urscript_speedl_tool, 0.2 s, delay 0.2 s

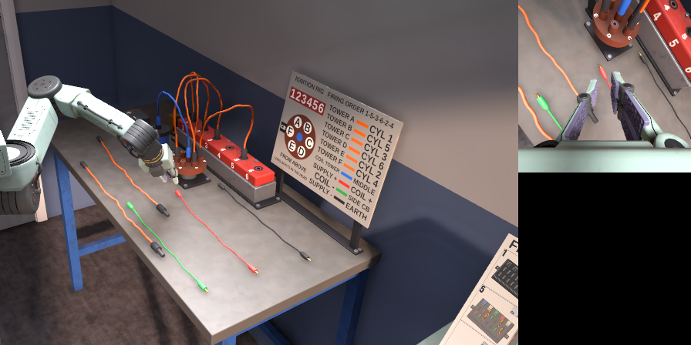R -211 808 1358, 20 79 57, 96 -26 2, 21. Base. Camera 909, 3 50 87, 100 -7 0

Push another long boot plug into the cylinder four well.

speedl(in_tool([-0.075, -0.021, -0.011, 0.57, -0.74, -0.70]), a=5)
rq_move(212)
set_base([0.000, 0.000, 0.00])
